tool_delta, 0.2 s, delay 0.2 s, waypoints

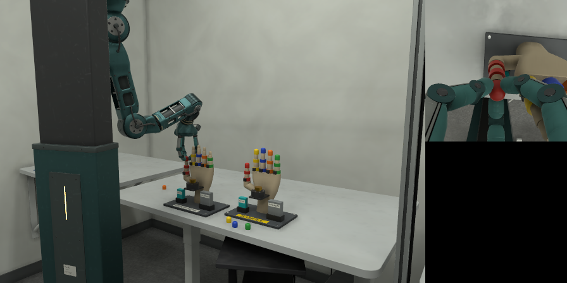R -114 267 1453, 0 100 0, 46 0 -89, 11, tips 0 -12 152, 13 7 152, -13 8 152. Base. Camera 459, 0 14 99, 100 0 0

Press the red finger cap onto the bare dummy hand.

R500500520501499499509t500525484i467482474m533482474 B500500500
